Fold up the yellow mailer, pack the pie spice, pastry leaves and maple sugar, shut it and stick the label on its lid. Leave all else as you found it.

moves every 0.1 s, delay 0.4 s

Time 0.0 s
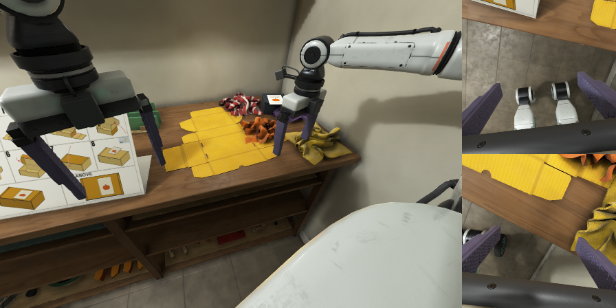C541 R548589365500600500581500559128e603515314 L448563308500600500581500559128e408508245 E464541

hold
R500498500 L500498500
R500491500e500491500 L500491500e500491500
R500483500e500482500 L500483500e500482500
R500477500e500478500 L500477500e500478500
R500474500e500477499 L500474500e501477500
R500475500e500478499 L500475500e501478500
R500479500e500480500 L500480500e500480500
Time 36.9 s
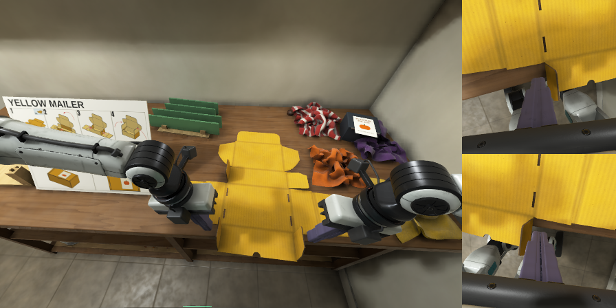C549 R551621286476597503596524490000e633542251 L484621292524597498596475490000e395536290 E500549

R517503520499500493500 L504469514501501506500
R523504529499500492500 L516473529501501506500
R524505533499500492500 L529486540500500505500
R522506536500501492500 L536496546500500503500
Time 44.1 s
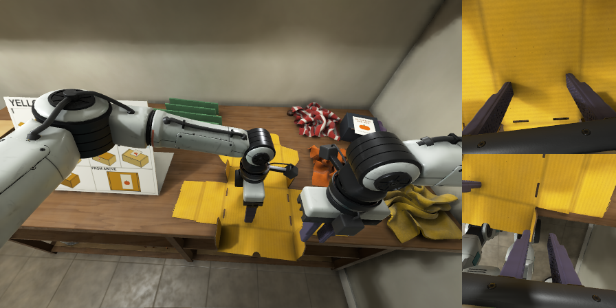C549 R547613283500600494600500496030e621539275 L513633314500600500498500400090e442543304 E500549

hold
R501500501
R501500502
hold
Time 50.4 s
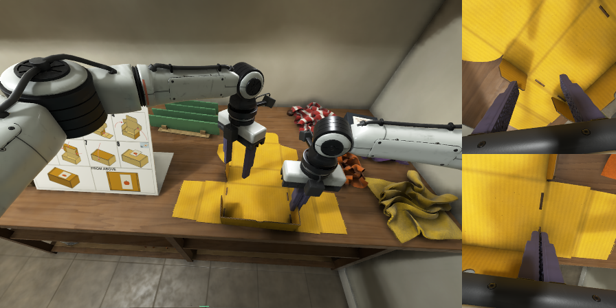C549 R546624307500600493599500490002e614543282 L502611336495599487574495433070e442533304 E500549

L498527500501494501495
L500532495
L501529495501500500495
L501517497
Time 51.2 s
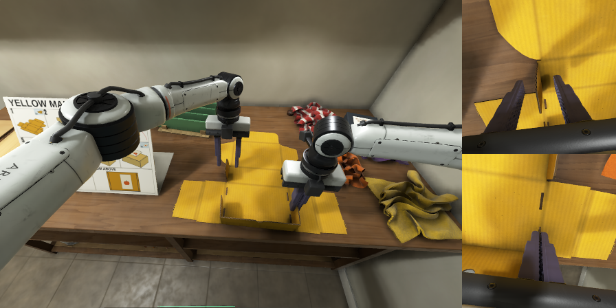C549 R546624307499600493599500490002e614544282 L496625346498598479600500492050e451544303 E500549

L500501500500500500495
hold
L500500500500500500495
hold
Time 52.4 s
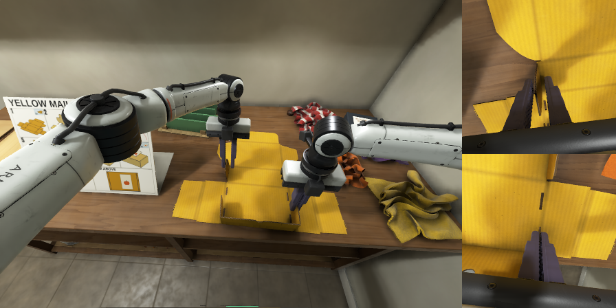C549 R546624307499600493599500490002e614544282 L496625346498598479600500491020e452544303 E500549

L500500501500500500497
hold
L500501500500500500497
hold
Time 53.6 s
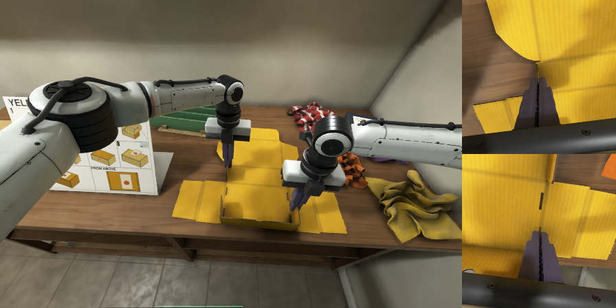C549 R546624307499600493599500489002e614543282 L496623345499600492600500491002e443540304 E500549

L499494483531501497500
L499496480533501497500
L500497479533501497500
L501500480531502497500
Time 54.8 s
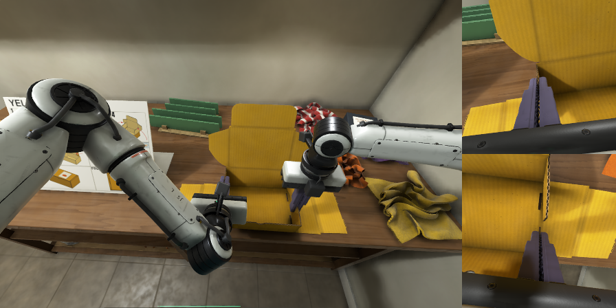C549 R546625307500600492600500490002e614544282 L494619327506551586600500493003e440541304 E500549

hold
L502506497
hold
hold
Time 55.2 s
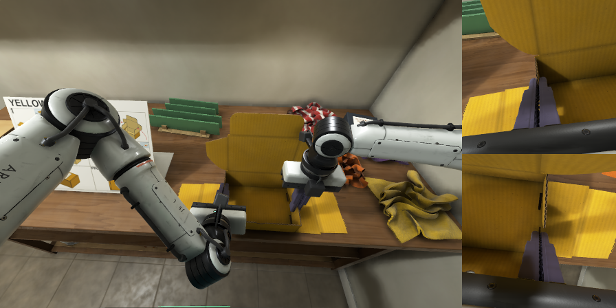C549 R546625307500600493600500490002e614544282 L494622324507551586600500492003e441544304 E500549

R500502502501501500522 L502506498498501500490
hold
hold
hold
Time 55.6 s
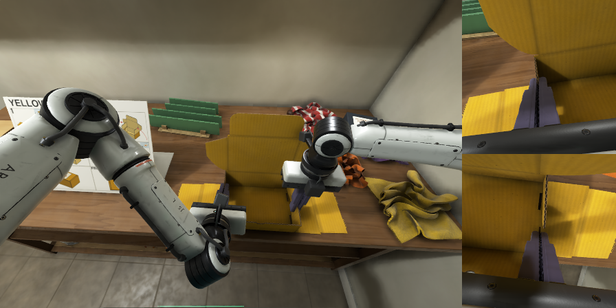C549 R546625307500600493600500490002e614544282 L494622324507552585600500492003e441543304 E500549

hold
R501488500501499500500
R504470500504498499476
R520464501505497499500
R542471503504497500500
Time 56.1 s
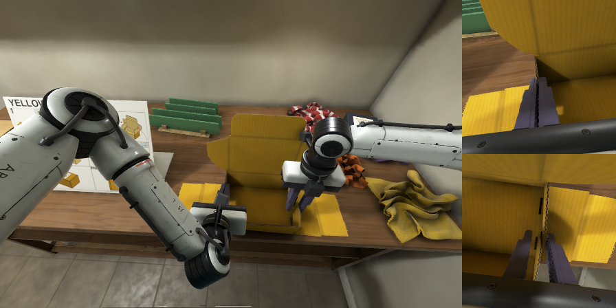C549 R546625307499600493599500489024e614544282 L494622323508552585600500491002e441543304 E500549

R557484503
R563495503e529493454
R561510502500500499500
R555526502
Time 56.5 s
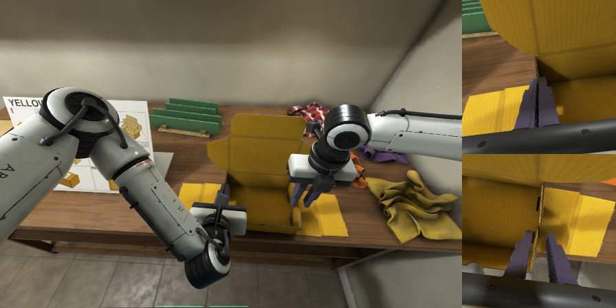C549 R550615307500600498600499492016e618539278 L495622323508552585600499491002e442543304 E500549

R543537500
R530540500
R517530499
R506513500
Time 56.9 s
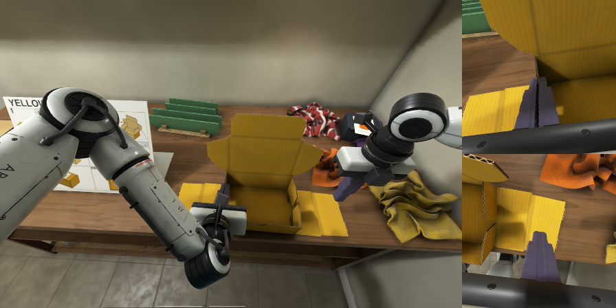C549 R575612309500600500600500493000e631537258 L494622323508552585600500491002e441543304 E500549

hold
hold
hold
hold
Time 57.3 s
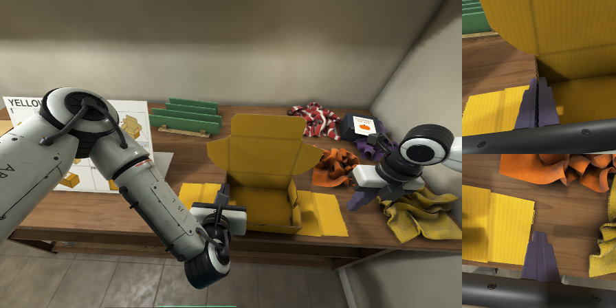C549 R589627308500600500600500493000e633540251 L494622323508552585600500491002e441543304 E500549

hold
R499501500
hold
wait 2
R500502496500501500500
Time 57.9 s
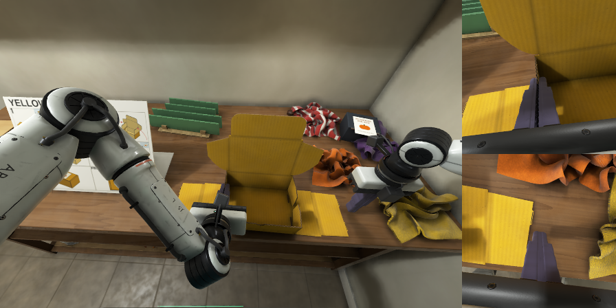C549 R589628308500600500600500493000e633540251 L494622323508552585600500491002e441543304 E500549

R500505492500502500500
R500511493500502500500
R500514498
R499512501
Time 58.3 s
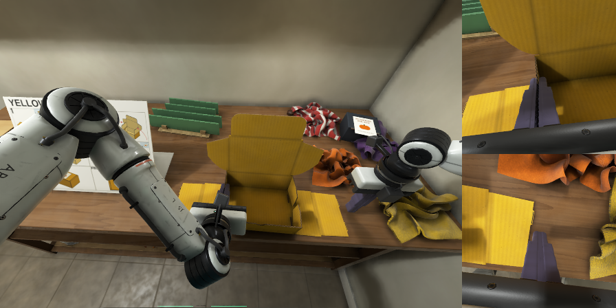C549 R589628308501600500600500493000e633540251 L494622323508552585600500491002e441543304 E500549

R497509501
R494505501
R493501501
R494498501
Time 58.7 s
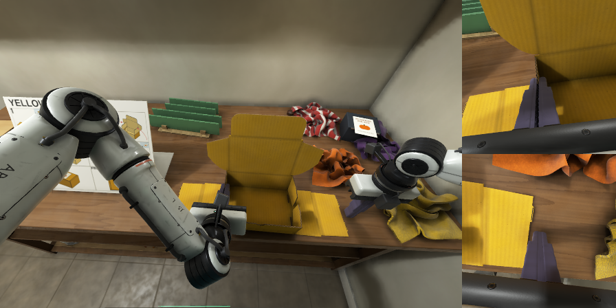C549 R589633306501600500600499491000e633541250 L494622323508552585600500491002e441543304 E500549

R497495501
R497490501
R497486501500500501500
R495482501
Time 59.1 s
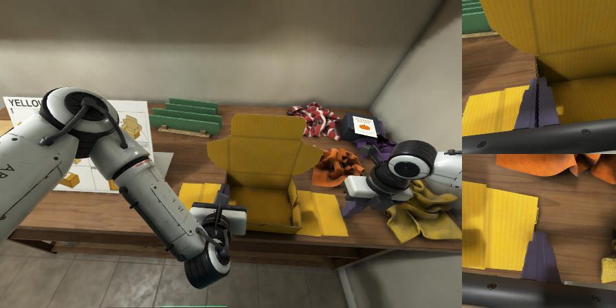C549 R587634306501600500600499491000e633542252 L494622323508552585600500491002e441543304 E500549

R493479501
R491476501
R489476502
R486481502e499493506
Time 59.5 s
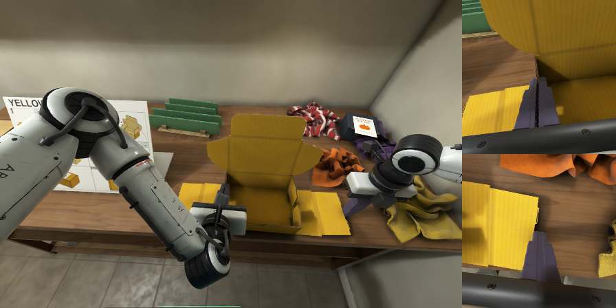C549 R586630306501600500600499491000e633541252 L494622323508552585600500491002e441543304 E500549

R485486502
R484490502
R488495502500500502500
R509506500501500506500
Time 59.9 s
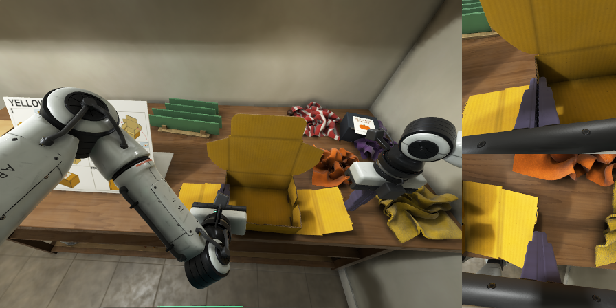C549 R583620306501600500600499491000e633540252 L494622324508552585600500491002e441543304 E500549

R529519498501500512500
R528532498501500514500
R516537499502500513500
R506524500501500508500
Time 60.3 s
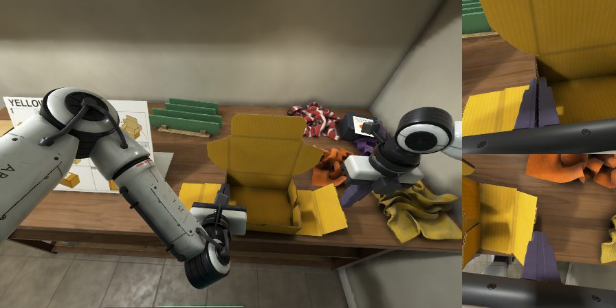C549 R579617307499600500600501491000e632538255 L494622323508552585600500491002e441543304 E500549

R502508501
hold
R500500500
hold
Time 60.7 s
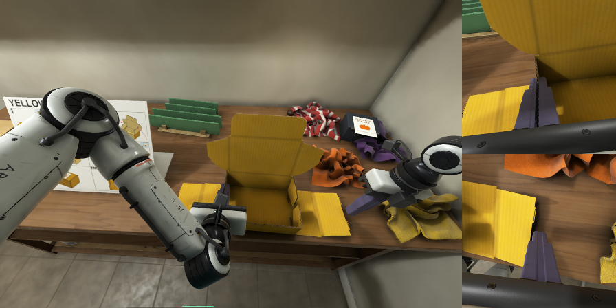C549 R588630306480598502597521491000e635540242 L494622323508552585600500491002e441543304 E500549

hold
R497506501
R495511501
R494508500500500502500
R493500500500500505500
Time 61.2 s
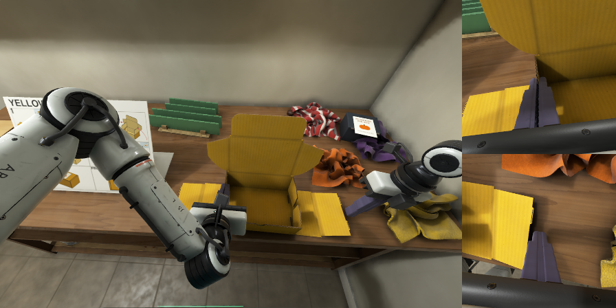C549 R588630306480598502597521491000e636540242 L494622323508552585600500491002e441543304 E500549

R492492501501500508500
R491487501501500512500
R488482502501500515500
R485479502502500516500
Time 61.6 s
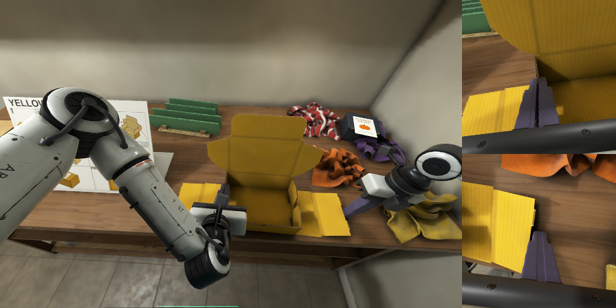C549 R587633306478598502597522491000e635541243 L494622323508552585600500491002e441543304 E500549

R481480502502500516500
R478482503501500516540
R476483503501500514540
R476484503501500510540
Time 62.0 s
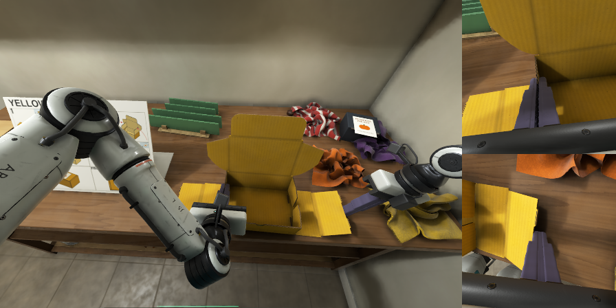C549 R583628306463593503592537492000e636540240 L494622323508552585600500491002e441543304 E500549

R482490501501500506540
R487495501500500502540
R483494502500500500540
R474490503500500500520
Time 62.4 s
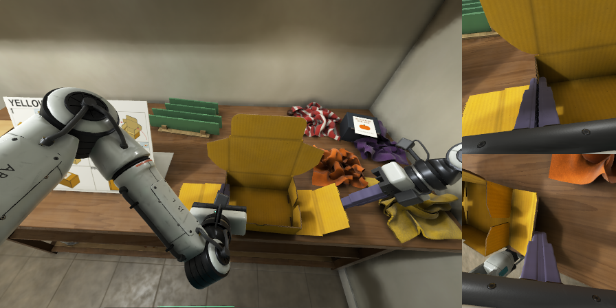C549 R575620307443582505582557493000e636539237 L494622323508552585600500491002e441543304 E500549

R469491503
R467496503500500500494
R467505503e495503522
R467512503e493503526
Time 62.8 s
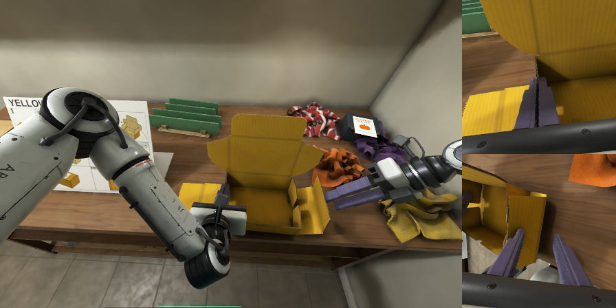C549 R567616308439579505579561493056e636539238 L494622323508552585600500491002e441543304 E500549

R469510503
R472505502499499497500
R482505501499499491500
R492507501498500485490
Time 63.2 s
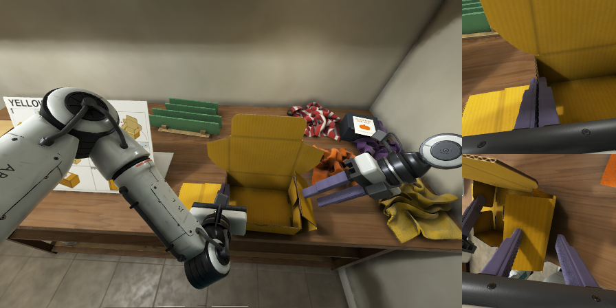C549 R553614309439579506579561493058e635540245 L494622323508552585600500491002e441543304 E500549

R498509501498500482500
R496509501498500481490 L500505499
R499512501498500481500
R500515501499500482500
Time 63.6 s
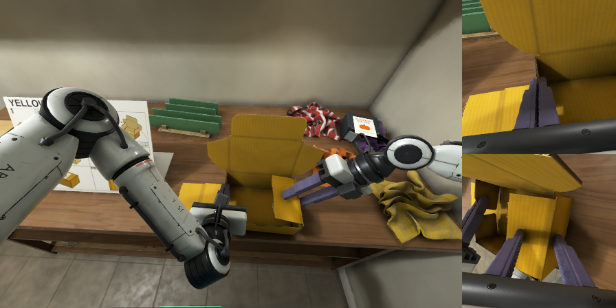C549 R542617310444583505583556493052e631541256 L494622323508552585600500491002e441543304 E500549

R502521500498500482500e473498535
R503523500498499482500
R504524500498499483500
R504522499498500485500
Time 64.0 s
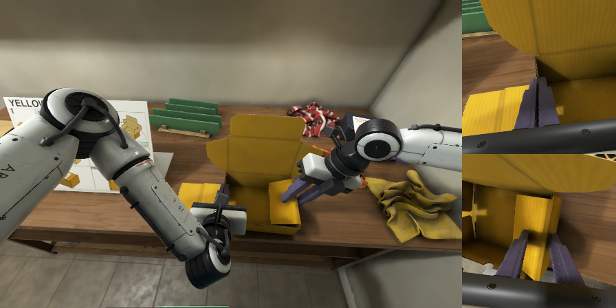C549 R542619310470596503595530491035e624539270 L494622324507552585600500492002e441544304 E500549

R503514500499501490500
R502505501
hold
hold
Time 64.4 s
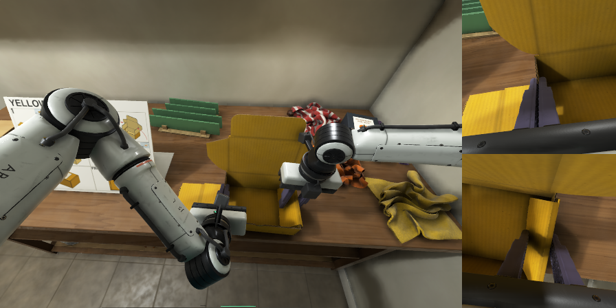C549 R543628310497600500600503492034e612539284 L494622323507552585600500491002e442544304 E500549

L500500500500500500500
hold
hold
hold
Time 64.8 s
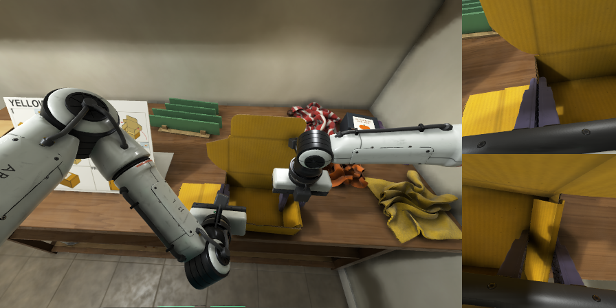C549 R544632310506600499599494491034e608541288 L494622323507552585600500491002e441544304 E500549

hold
hold
R500500499500499500490
R501499499500499499490
R503498499500500498490
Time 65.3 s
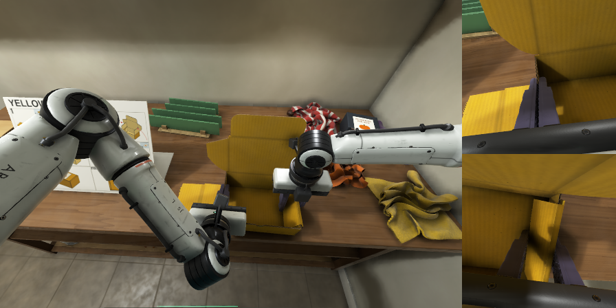C549 R544632310505600499599495491034e608541287 L494622323508552585600500491002e441544304 E500549

R504498500500500498500
R505499500500500499474
R505500500
R505500499
hold
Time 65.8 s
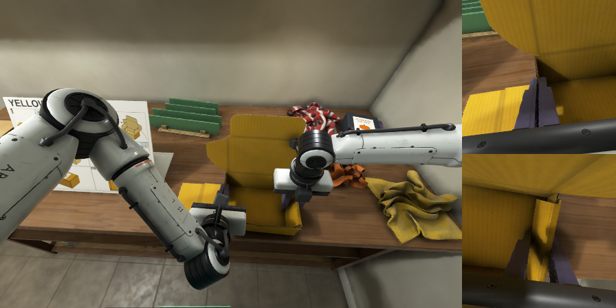C549 R544631309506600500599494491025e608540287 L494622323508552585600499491002e441544304 E500549

R501500500
hold
hold
hold
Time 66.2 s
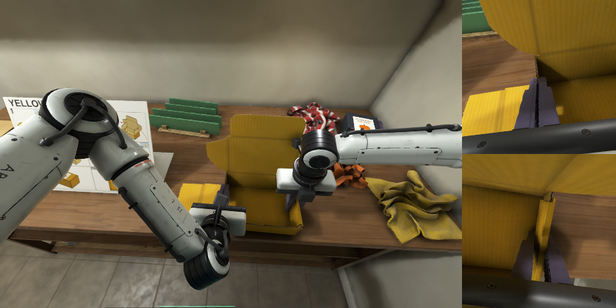C549 R546631309506600500599494491011e609540286 L494622323508552585600499491002e441544304 E500549

hold
R502501498499500493500
R502499497499500489500
R503500497498500485500
R505502498498499482526
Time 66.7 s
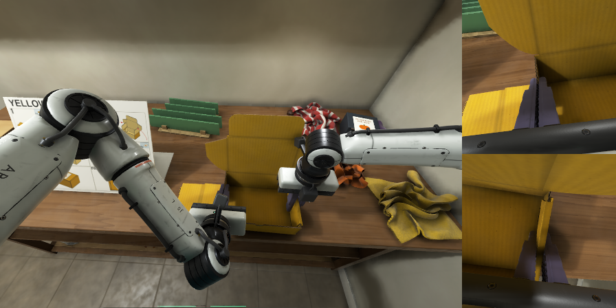C549 R546631310503600500600497491008e611540285 L494622323508552585600499492002e441544304 E500549

R504503499498499485500
hold
hold
hold
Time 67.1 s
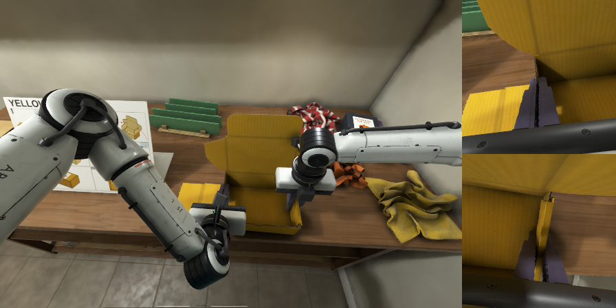C549 R546630309510599499599490490011e607539288 L494622323508552585600498492002e441544304 E500549

hold
R500498499500500499500
R498487499501500506500
R496472500501500512494
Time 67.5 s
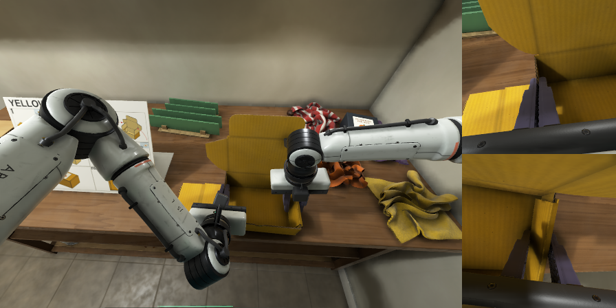C549 R547630309519598498598481491035e602540291 L494622323508552585600499491002e441544304 E500549

R497460501501500514500
R499457500501500513500e528481475
R500473500501500508500
R499491500
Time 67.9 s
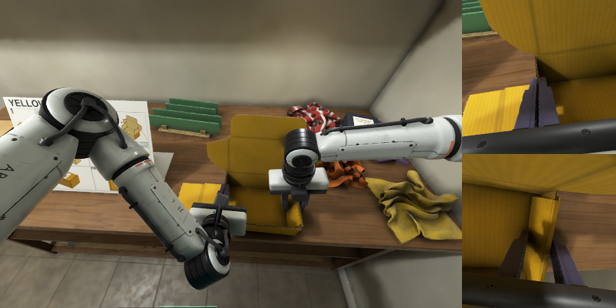C549 R546628308518598499598482491035e603539291 L494622323508552585600500491002e441543304 E500549

hold
R500501500499500500470
R500500500
hold
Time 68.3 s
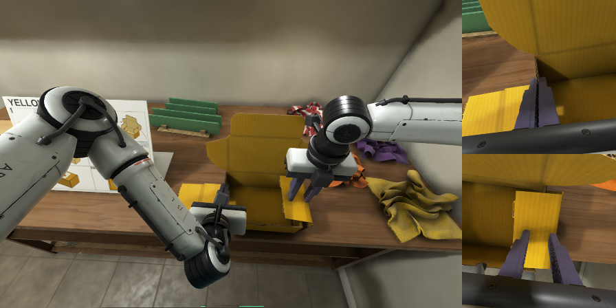C549 R546612309500600501600500491029e614532282 L494622323507552585600500492002e441543304 E500549

hold
R500502500
R500506500
R500512500
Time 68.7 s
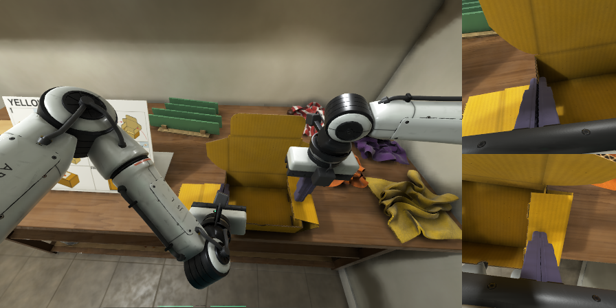C549 R545612309500600500600500491000e614532282 L494622323507552585600500491002e441543304 E500549

R500515500
R501517500
R503517500
hold
